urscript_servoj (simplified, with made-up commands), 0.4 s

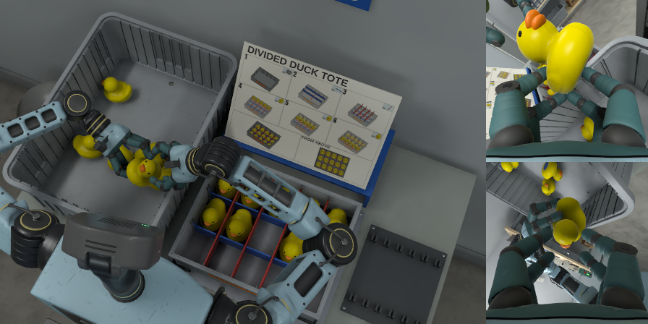R joints 68 23 -59 117 -93 72 49, 349 107 360, -7 71 -70, -80 -46 -38, 37, tips 19 -26 132, 19 27 131, -19 27 131, -19 -27 131. L joints 56 79 -69 112 145 -68 -38, 367 169 274, -20 -87 -44, -70 44 -56, 37, tips 18 26 131, 19 -28 131, -19 -7 125, -19 8 126. Torso joints 680. Base. Camera -112 -323 1699, 37 18 -91, 40 -92 -1
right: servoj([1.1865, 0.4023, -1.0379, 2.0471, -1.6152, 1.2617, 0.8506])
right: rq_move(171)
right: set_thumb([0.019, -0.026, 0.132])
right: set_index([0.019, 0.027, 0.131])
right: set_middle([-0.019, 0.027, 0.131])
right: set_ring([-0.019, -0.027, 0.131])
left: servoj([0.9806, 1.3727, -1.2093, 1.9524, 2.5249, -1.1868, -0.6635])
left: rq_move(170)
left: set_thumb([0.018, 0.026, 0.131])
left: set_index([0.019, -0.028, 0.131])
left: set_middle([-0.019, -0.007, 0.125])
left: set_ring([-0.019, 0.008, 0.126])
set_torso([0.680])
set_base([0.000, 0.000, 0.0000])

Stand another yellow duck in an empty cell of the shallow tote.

right: servoj([1.1674, 0.3156, -1.0954, 1.9300, -1.6096, 1.2479, 0.7597])
right: rq_move(148)
right: set_thumb([0.019, -0.031, 0.132])
right: set_index([0.019, 0.032, 0.131])
right: set_middle([-0.019, 0.031, 0.131])
right: set_ring([-0.019, -0.032, 0.131])
left: servoj([0.9807, 1.3733, -1.2092, 1.9544, 2.5252, -1.1858, -0.6630])
left: rq_move(203)
left: set_thumb([0.018, 0.012, 0.127])
left: set_index([0.019, -0.006, 0.125])
left: set_ring([-0.019, 0.007, 0.125])
